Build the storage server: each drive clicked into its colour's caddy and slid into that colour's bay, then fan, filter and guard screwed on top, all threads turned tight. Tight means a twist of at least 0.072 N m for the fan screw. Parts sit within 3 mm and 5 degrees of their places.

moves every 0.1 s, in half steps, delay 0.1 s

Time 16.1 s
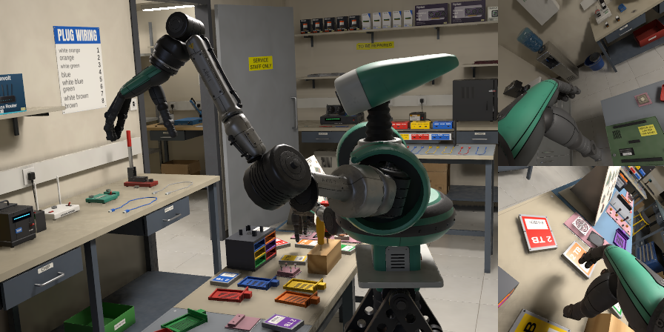C510 R538670822501600500528500596079t515500625i523594626m506594625r490540566l479539559e564628719 L442534555500600500599500486096t515512623i521394624m504394625r487393622l472396602e506553523

R502450499500466500500
R502450499500462500500
R502452500500466502500
R500464500500474502500
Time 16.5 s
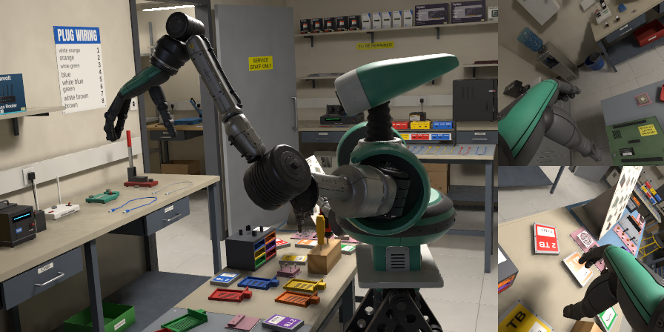C510 R539660822500600501503499600079t515500625i523594626m506594625r490540566l479539559e568629720 L442534555500600500599500486096t515512623i521394624m504394625r487393622l472396602e506553523

R500480500500484500500
R500492500
hold
hold
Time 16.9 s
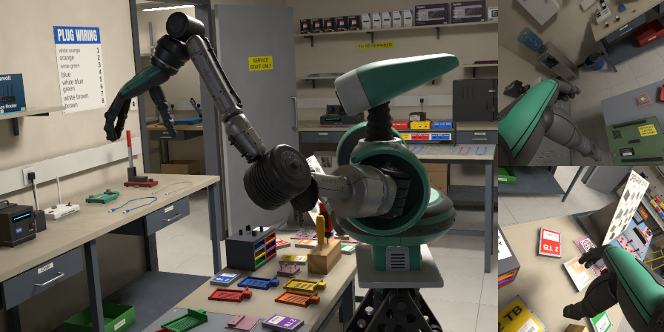C510 R539657822500600501496499600079t515500625i523594626m506594625r490540566l479539559e570629720 L442534555500600500599500486096t515512623i521394624m504394625r487393622l472396602e506553523

hold
B500497499
B499491496
B498484492
B497478489
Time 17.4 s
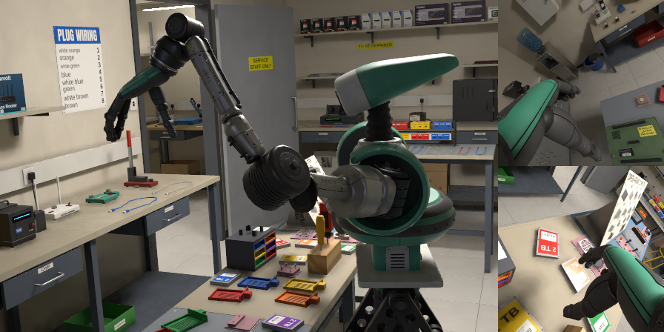C510 R541656824500600501497499600079t515500625i523594626m506594625r490540566l479539559e572629724 L442534559500600501599500484096t515512623i521394624m504394625r487393622l472396602e506553527

B496471486
B495465484
B495461482
B494458480
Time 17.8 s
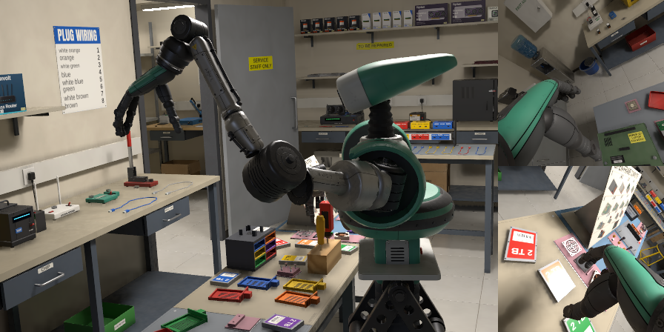C510 R555657840500600501502499600079t515500625i523594626m506594625r490540566l479539559e580629737 L444534579500600500598500480096t515512623i521394624m504394625r487393622l472396602e506553543

B493454478
B493451476
B493449476
B492448475
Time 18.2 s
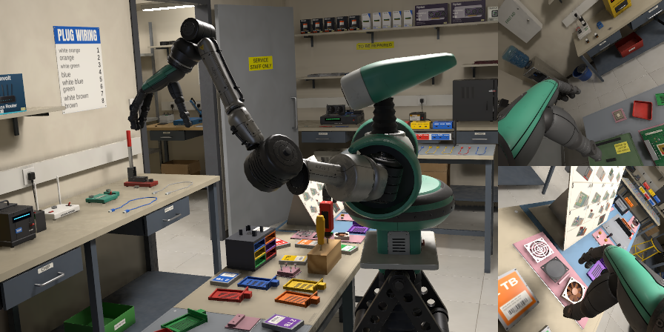C510 R576657860500600501508499600079t515500625i523594626m506594625r490540566l479539559e594629756 L447534608500600500596500473096t515512623i521394624m504394625r487393622l472396602e507553568

B492448475
B493449476
B493451477
B493454478
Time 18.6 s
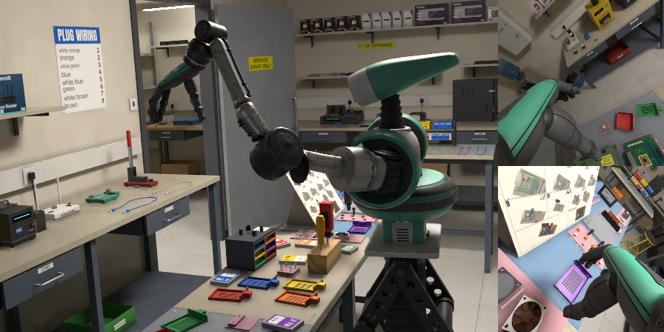C510 R600657881500600500515499599079t515500625i523594626m506594625r490540566l479539559e610629775 L454534638500600500594500467096t515512623i521394624m504394625r487393622l472396602e510553594

B494458479
B495461482
B495466484
B496472486
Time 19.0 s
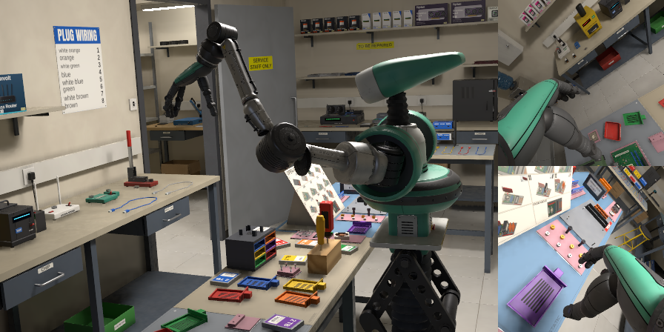C510 R619657895500600500521500598079t515500625i523594626m506594625r490540566l479539559e624629789 L460534661500600500592500461096t515512623i521394624m504394625r487393622l472396602e513553613

B497478489
R497494495500500500500 B498484493
B499491496
hold
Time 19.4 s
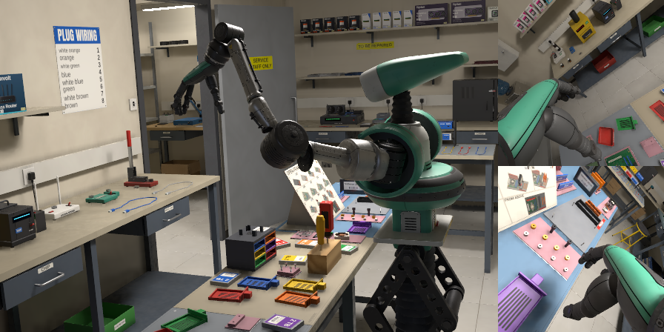C510 R628657901500600500523500597079t515500625i523594626m506594625r490540566l479539559e630629795 L463534671500600500591500459096t515512623i521394624m504394625r487393622l472396602e515553622

hold
hold
hold
hold
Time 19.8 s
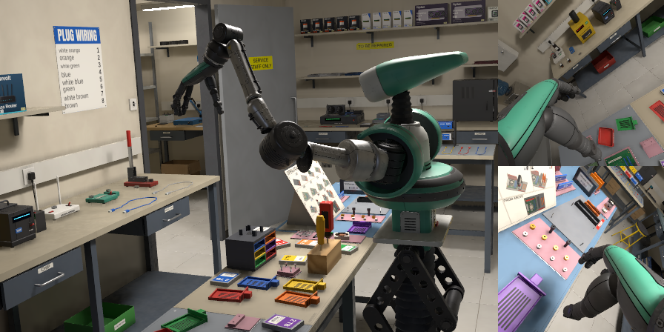C510 R627657900500600500523500597079t515500625i523594626m506594625r490540566l479539559e630629795 L462534670500600500591500459096t515512623i521394624m504394625r487393622l472396602e515553622

hold
hold
R500500500
hold
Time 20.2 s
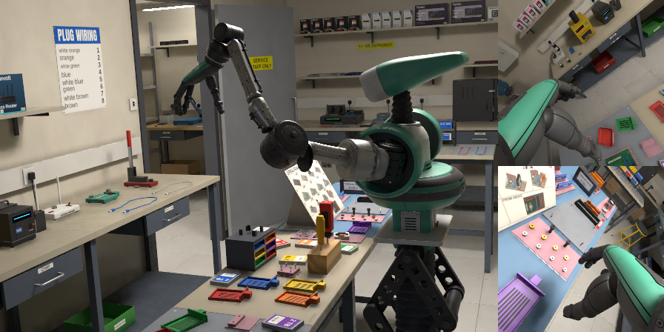C510 R628657900500600500523500597079t515500625i523594626m506594625r490540566l479539559e630629795 L463534670500600500591500459096t515512623i521394624m504394625r487393622l472396602e515553622

hold
R489502487500486500500
R473504473500472500500
R460508458500458500500
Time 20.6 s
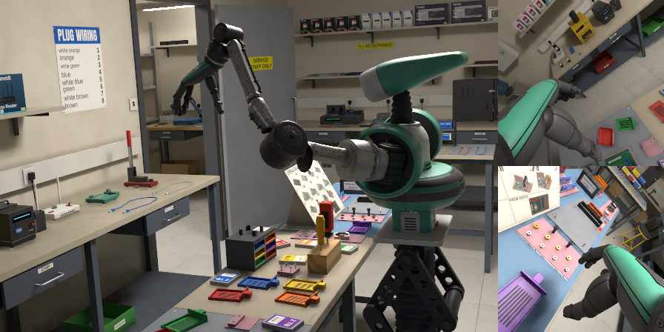C510 R625657898500600500514500599079t515500625i523594626m506594625r490540566l479539559e631630792 L463534670500600500591500459096t515512623i521394624m504394625r487393622l472396602e515553622

R450508449500448500500
R444510442500440500500
R440510439498434500500
R439512436498432500500
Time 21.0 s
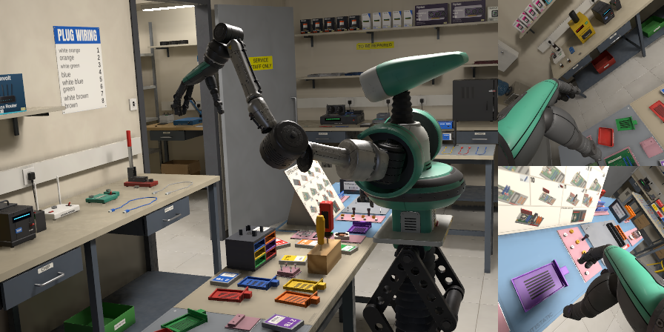C510 R614659886501600501473500596079t515500625i523594626m506594625r490540566l479539559e635635784 L462534670500600500591500459096t515512623i521394624m504394625r487393622l472396602e515553622

R437512436498432501500
R437512436500434502500
R437512436500434502500
R439510436498432500500
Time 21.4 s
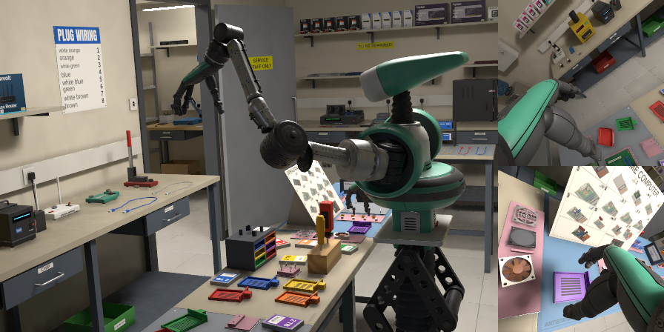C510 R601662873500600501431499573079t515500625i523594626m506594625r490540566l479539559e639637780 L463534670500600500591500459096t515512623i521394624m504394625r487393622l472396602e515553622

R439510436498432500500
R439510436498432501500
R437512436498432501500
R437512436498432500500
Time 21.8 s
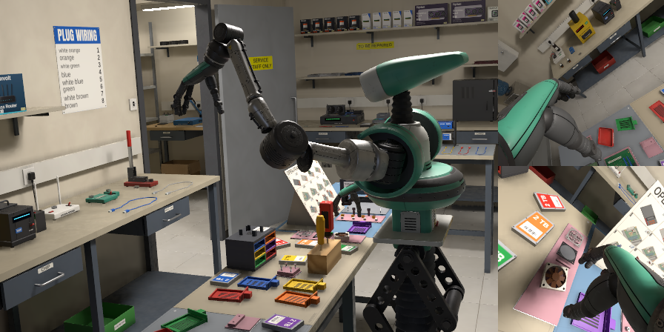C510 R588664859501600501405500531079t515500625i523594626m506594625r490540566l479539559e641636780 L463534670500600500591500459096t515512623i521394624m504394625r487393622l472396602e515553622

R439510436498434500500
R439510436498434500500
R437510436498432501500e477494519
R437510436500432502500
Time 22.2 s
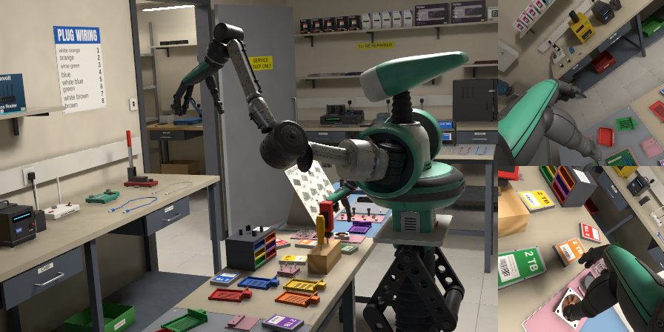C510 R575666846501600501401501483079t515500625i523594626m506594625r490540566l479539559e639635784 L463534670500600500591500459096t515512623i521394624m504394625r487393622l472396602e515553622

R439510436500434500500
R440510439498434500500
R440510439498434500500
R444510442498438500500
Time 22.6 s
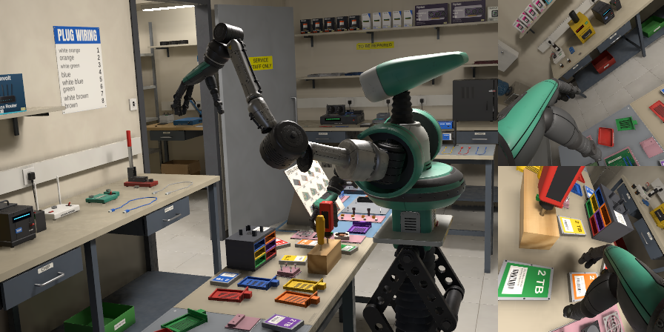C510 R562669833500600501421501439079t515500625i523594626m506594625r490540566l479539559e632633789 L463534670500600500591500459096t515512623i521394624m504394625r487393622l472396602e515553622

R449508447500444500500
R455506457500454500500
R463504463498462500500e475484521
R472504471498470501500e483484521
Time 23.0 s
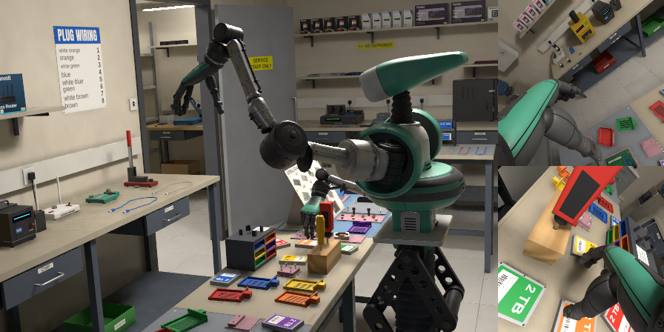C510 R552670823501600501447501415079t515500625i523594626m506594625r490540566l479539559e624630793 L462534670500600500591500459096t515512623i521394624m504394625r487393622l472396602e515553622

R480504479500478502500e488486516
R488502489500488500500e494492509
R497498497500496500500
hold
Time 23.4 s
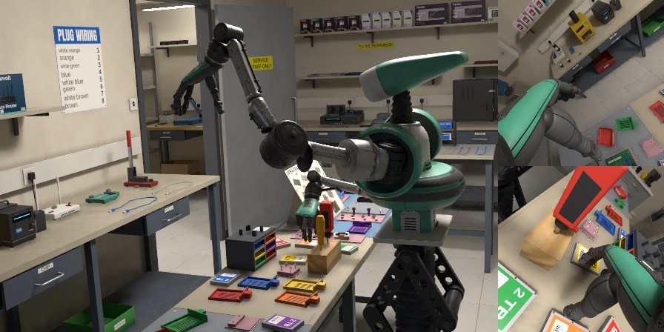C510 R549671820501600501457501410079t515500625i523594626m506594625r490540566l479539559e622628796 L462534670500600500591500459096t515512623i521394624m504394625r487393622l472396602e515553622

hold
hold
Re516484518
R500500500e530466538
Re532454547
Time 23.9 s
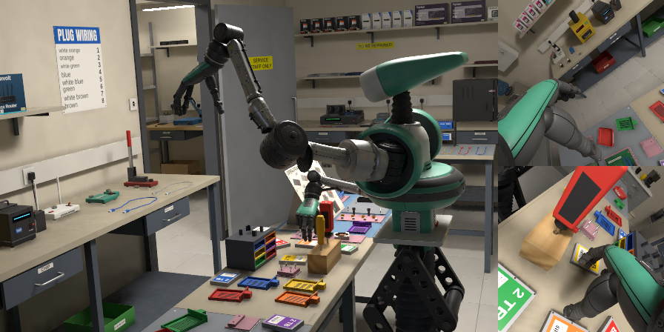C510 R549671820500600501457501410079t515500625i523594626m506594625r490540566l479539559e625625799 L462534670500600500591500459096t515512623i521394624m504394625r487393622l472396602e515553622

Re529450544
Re523448542
Re520448539
Re514448536
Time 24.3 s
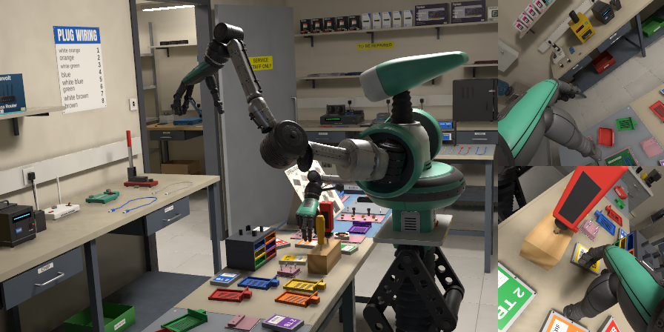C510 R549671820501600501457501410079t515500625i523594626m506594625r490540566l479539559e630614808 L463534670500600500591500459096t515512623i521394624m504394625r487393622l472396602e515553622

Re509448531
R501498502e506450528
Re502452525
Re499456520
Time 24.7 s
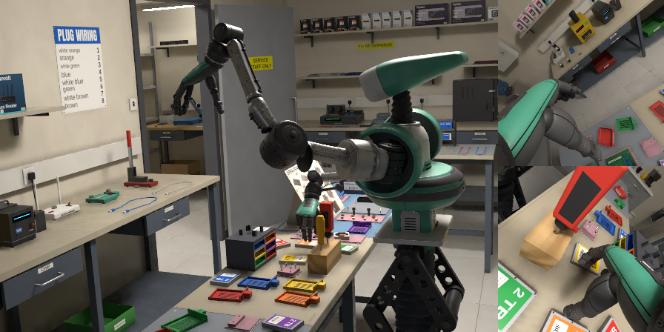C510 R549671820501600501457501410079t515500625i523594626m506594625r490540566l479539559e631604814 L462534670500600500591500459096t515512623i521394624m504394625r487393622l472396602e515553622

Re496458518
Re494460515
Re495464513
Re495466511
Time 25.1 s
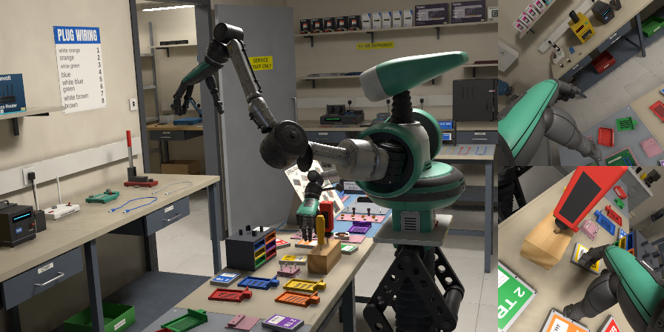C510 R549671820500600500457501410079t515500625i523594626m506594625r490540566l479539559e630595818 L463534670500600500591500459096t515512623i521394624m504394625r487393622l472396602e515553622

Re491468510
Re492470508
R502500500e492474506
Re495484505
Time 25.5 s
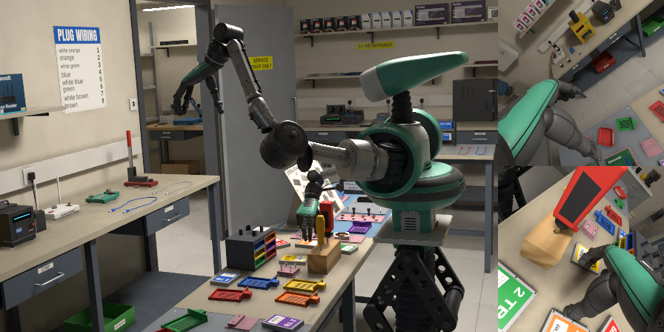C510 R549671820500600500457500410079t515500625i523594626m506594625r490540566l479539559e629589820 L463534670500600500591500459096t515512623i521394624m504394625r487393622l472396602e515553622

hold
hold
hold
hold
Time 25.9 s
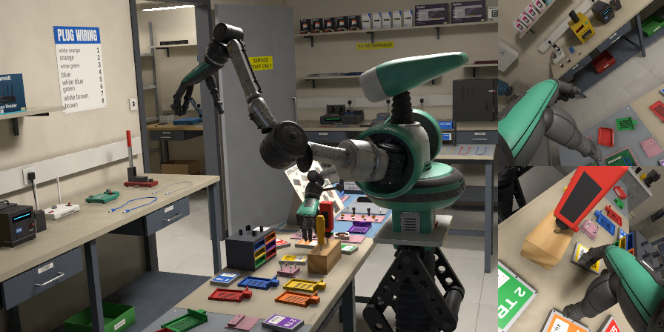C510 R550671820500600500457500410079t515500625i523594626m506594625r490540566l479539559e628588820 L463534670500600500591500459096t515512623i521394624m504394625r487393622l472396602e515553622

R485500486500498500500
R468498470500496500500
R451496456500492500500
R442496448500492500500
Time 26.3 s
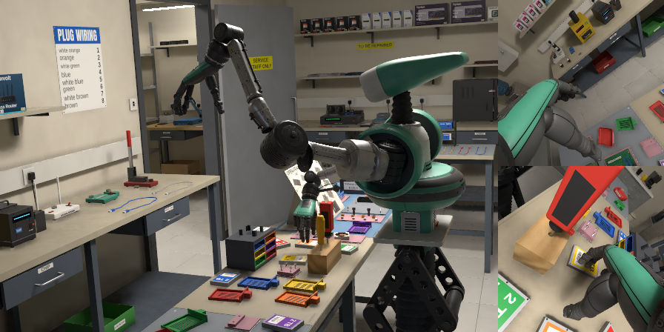C510 R544671814500600500459500409079t515500625i523594626m506594625r490540566l479539559e624590819 L463534670500600500591500459096t515512623i521394624m504394625r487393622l472396602e515553622

R441498445500492500500
R442498448500492502500
R449496453500492502500
R458496461500494500500e459504490
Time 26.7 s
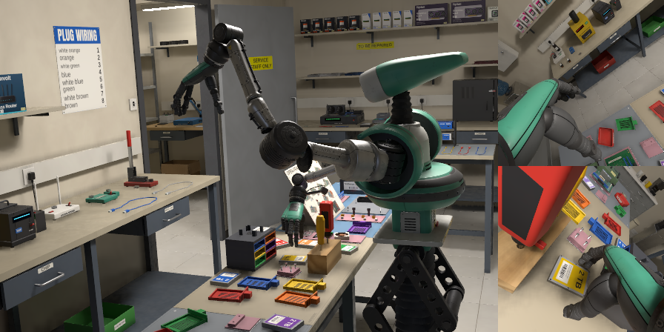C510 R532670803500600500465500406079t515500625i523594626m506594625r490540566l479539559e614593817 L462534670500600500591500459096t515512623i521394624m504394625r487393622l472396602e515553622

R468498470500494500500e467500492
R474500478
R487500487
hold
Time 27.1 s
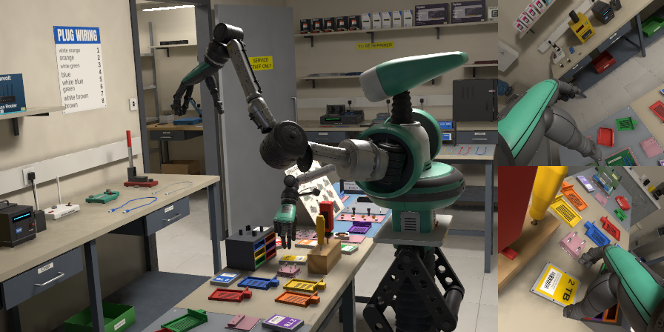C510 R526670798500600500468500405079t515500625i523594626m506594625r490540566l479539559e609594816 L462534670500600500591500459096t515512623i521394624m504394625r487393622l472396602e515553622

hold
hold
R506516499500498500500
R513534499500496500500
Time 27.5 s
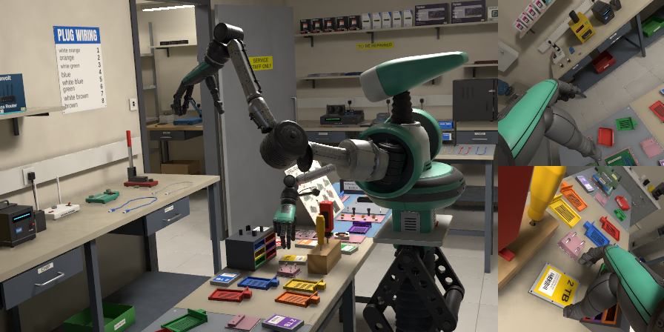C510 R527671798500600500468500405079t515500625i523594626m506594625r490540566l479539559e609594816 L463534670500600500591500459096t515512623i521394624m504394625r487393622l472396602e515553622

R515548499500496500500
R514550501500496500500
R510546500
R506538499
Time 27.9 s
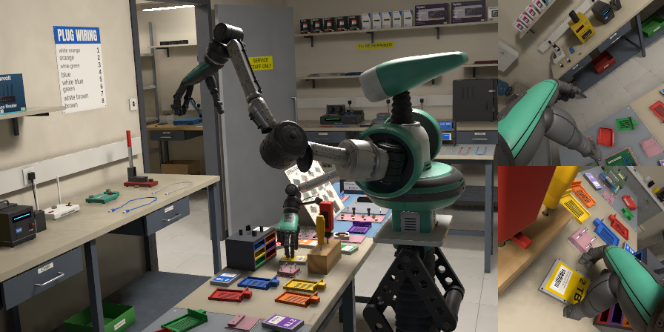C510 R530681798500600500471500404079t515500625i523594626m506594625r490540566l479539559e608598814 L462534670500600500591500459096t515512623i521394624m504394625r487393622l472396602e515553622

R502528500
R500520500
R498510500
hold
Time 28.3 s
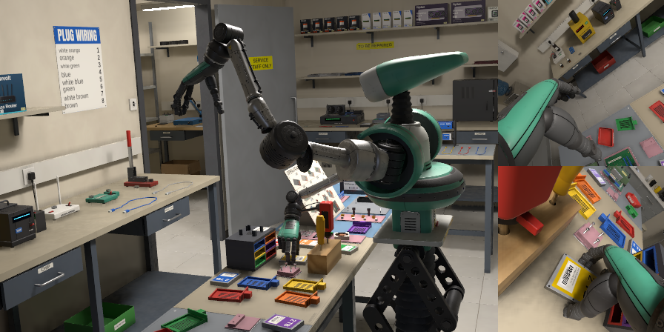C510 R530686798500600500470500404079t515500625i523594626m506594625r490540566l479539559e607601813 L462534670500600500591500459096t515512623i521394624m504394625r487393622l472396602e515553622

R502500500
hold
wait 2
Rt500504500i500496500m500494500
Rt500510500i500491500m500489500
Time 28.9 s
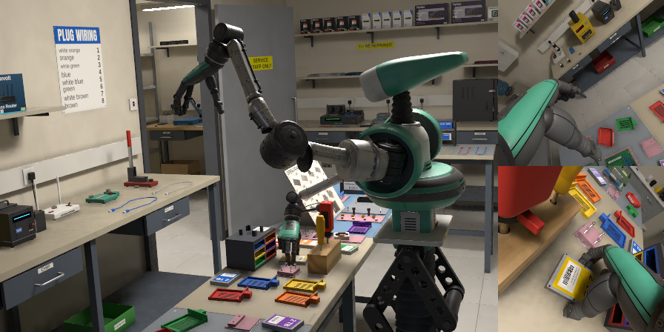C510 R530686798500600500470500404078t515500625i523593626m506592625r490540566l479539559e607601813 L463534670500600500591500459096t515512623i521394624m504394625r487393622l472396602e515553622

Rt500510500i500490500m500488500
Rt500510500i500490500m500501500
Rt500506500i500499500m500498500r500500499
Rt501522499i499494500m500490499r500500497l500501498
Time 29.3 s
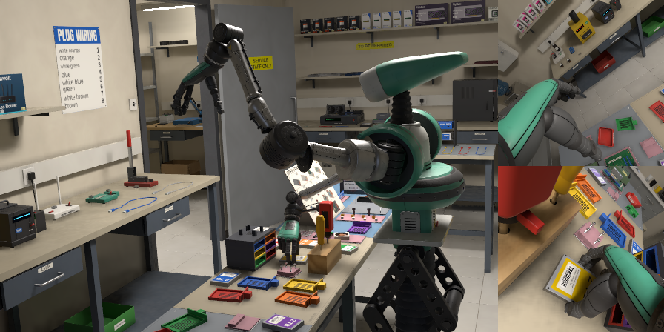C510 R530686798500600500470500404067t515506625i524587626m506588625r490540566l479539559e607601813 L462534670500600500591500459096t515512623i521394624m504394625r487393622l472396602e515553622

Rt503535494i499485499m500481496l500500497
Rt503538493i499482499m500480496r500500497l501500497
Rt503539492i499480498m500478495r500500497l501501498
Ri499479498r500500497l501501498
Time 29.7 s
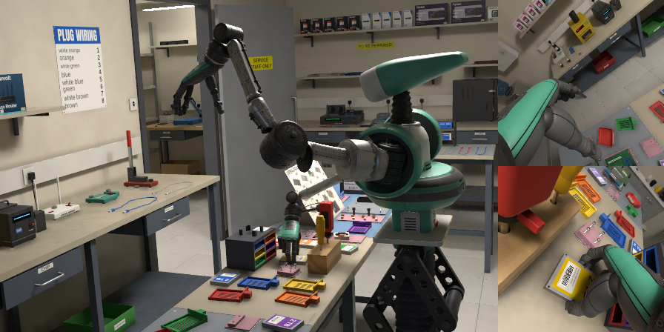C510 R530686798500600500470500404064t515508625i524587626m507587625r490540562l479539556e607601813 L462534670500600500591500459096t515512623i521394624m504394625r487393622l472396602e515553622

Rr500500497l500500498
Ri498480498r500500497l500500498
R500496500
R500490500r500501497l500501498
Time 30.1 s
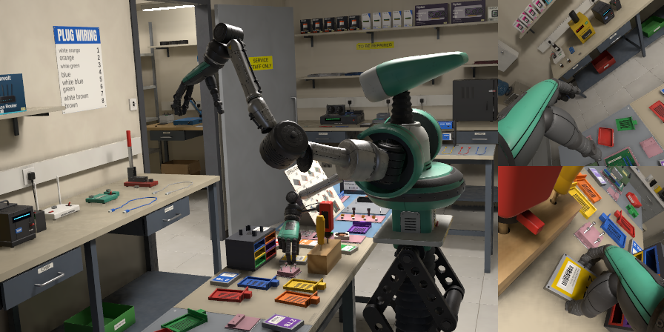C510 R530686798500600500470500404064t515508625i524587626m507587625r490540559l479540553e607601813 L462534670500600500591500459096t515512623i521394624m504394625r487393622l472396602e515553622

R500478500
R500462500
R500442500500502500500m499478495r500501499l500501499e515470516
R500426500500506500500e522460520
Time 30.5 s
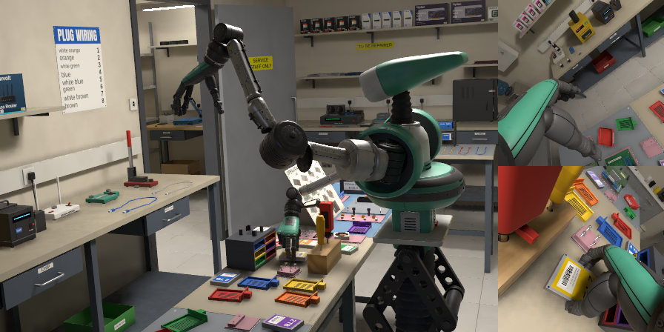C510 R530679798500600500470500405064t515508625i524587626m507587625r490541557l478541552e609597815 L462534670500600500591500459096t515512623i521394624m504394625r487393622l472396602e515553622

R500418498500508500500
R500418498500508500500r499501499
R500426498500508500500
R500438500500508500500
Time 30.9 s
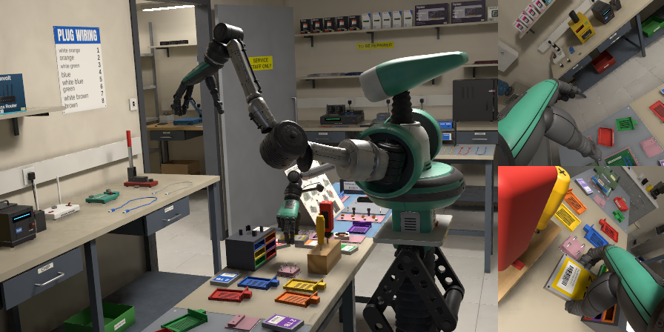C510 R530662798500600501465500406064t515508625i523587626m506587625r490542556l478541551e615590818 L463534670500600500591500459096t515512623i521394624m504394625r487393622l472396602e515553622

R500458500
R500480500
hold
hold
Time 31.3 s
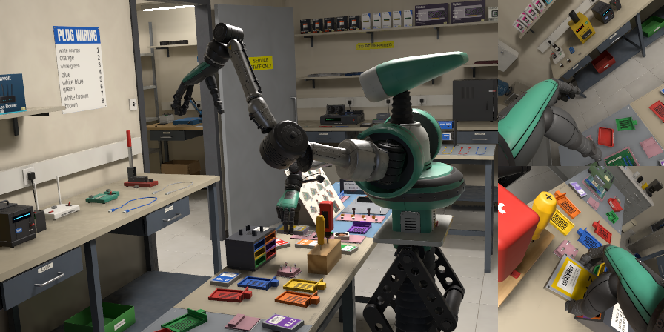C510 R530657798500600501463500407064t515508625i523587626m506587625r490542556l478542551e616588819 L462534670500600500591500459096t515512623i521394624m504394625r487393622l472396602e515553622

hold
B500502500
B499507500
B498515500
B496523500
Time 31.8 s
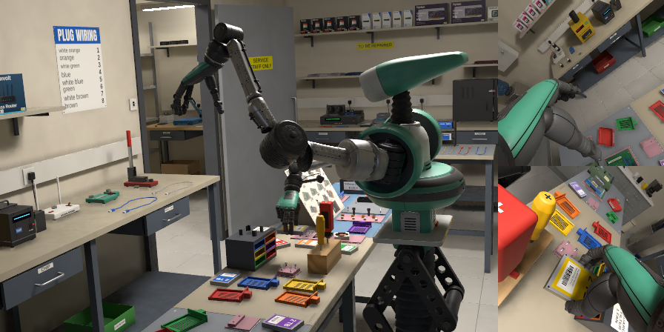C510 R530657797500600500463500407064t515508625i523587626m506587625r490542556l478542551e615588816 L462534670500600500591500459096t515512623i521394624m504394625r487393622l472396602e514553619

B495531500
B494537500
B494543501
B493547501
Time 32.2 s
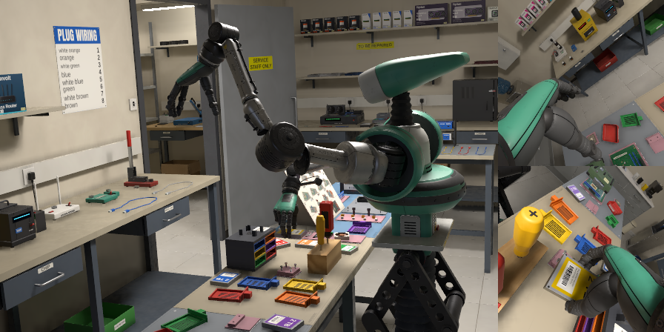C510 R526657783500600500463500407064t515508625i523587626m506587625r490542556l478542551e611588802 L458534655500600500591500459096t515512623i521394624m504394625r487393622l472396602e510553604

B493550500
B493552500
B492553500
B492552501
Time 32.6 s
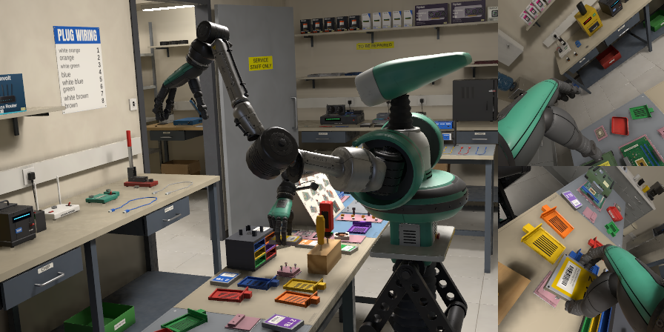C510 R520657763500600500463500407064t515508625i523587626m506587625r490542556l478542551e605588781 L452534635500600500591500459096t515512623i521394624m504394625r487393622l472396602e504553583

B492550500
B493547501
B494543500
B495537500
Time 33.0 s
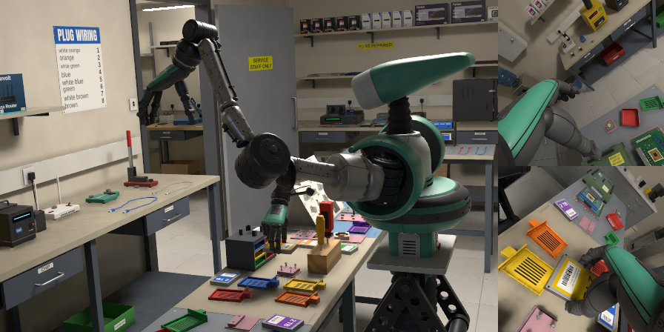C510 R514657742500600501463501407064t515508625i523587626m506587625r490542556l478542551e599588761 L447534613500600500591500460096t515512623i521394624m504394625r487393622l472396602e499553563

B496530500
B497523501
Rt501539491i499480498r500501499 B498515500
B498507500
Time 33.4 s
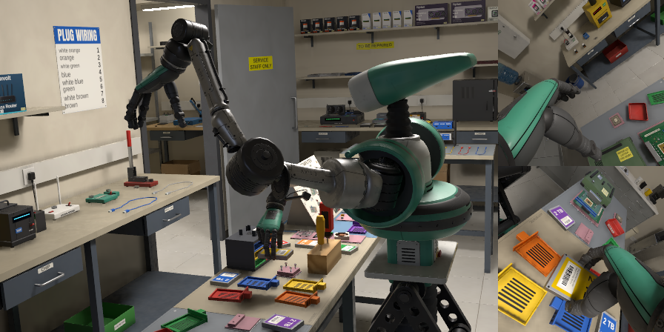C510 R510657730500600501463501407064t515508625i523587626m506587625r490542556l478542551e596588751 L443534601500600501591500460096t515512623i521394624m504394625r487393622l472396602e496553553

hold
hold
hold
hold
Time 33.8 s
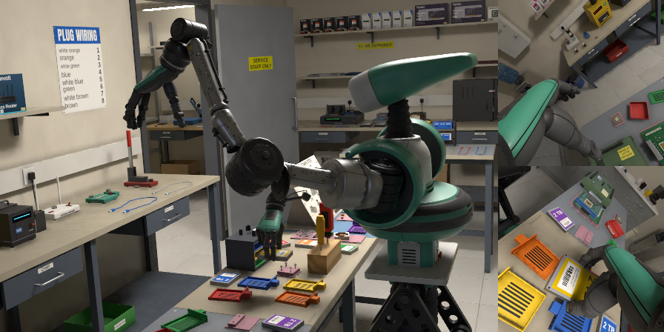C510 R511657730500600500463500407064t514508624i524586626m506587625r490543556l478542551e597588751 L444534602500600500591500460096t515512623i521394624m504394625r487393622l472396602e496553553

hold
hold
Rt504539492
R502498500
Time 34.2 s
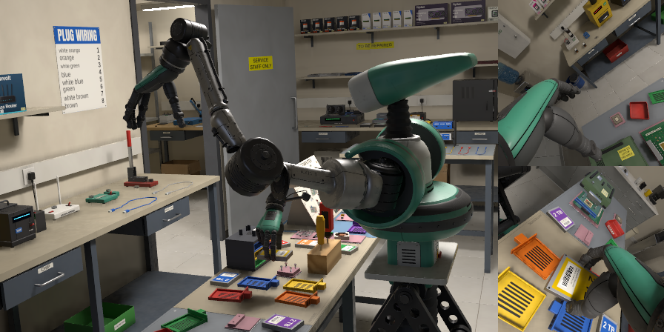C510 R510657729500600500463500407064t514508624i524586626m506587625r490543556l478542551e597588751 L443534601500600500591500460096t515512623i521394624m504394625r487393622l472396602e496553553

hold
hold
R512506509500502500500
R527516518500506500500
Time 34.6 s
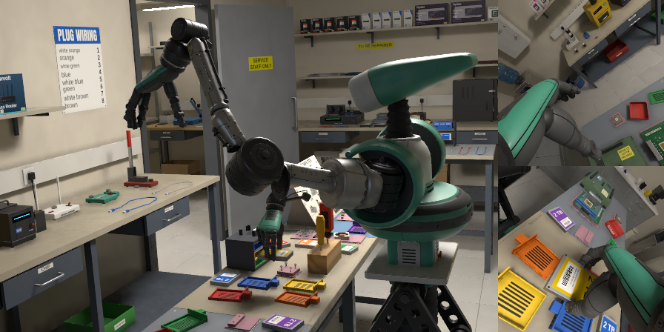C510 R511657730500600500463500407064t515508625i524586626m506586625r490543556l478542551e597588751 L443534601500600500591500460096t515512623i521394624m504394625r487393622l472396602e496553553

R539524527500508500500
R546528531500508500500
R544526531500508500500
R537522527500508500500
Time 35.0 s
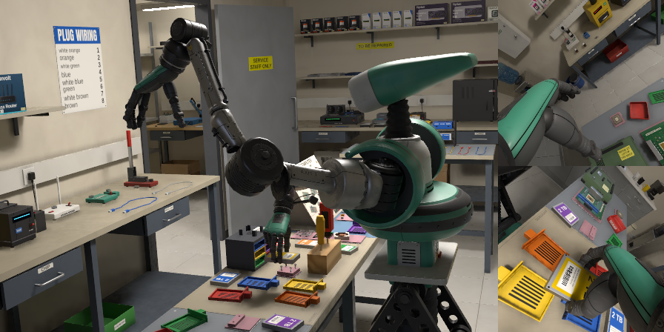C510 R519663736500600500458500409064t515508625i524586626m506586625r490543556l478542551e605588751 L443534601500600500591500460096t515512623i521394624m504394625r487393622l472396602e496553553

R528518521500506500500
R521512515
R513506507
hold
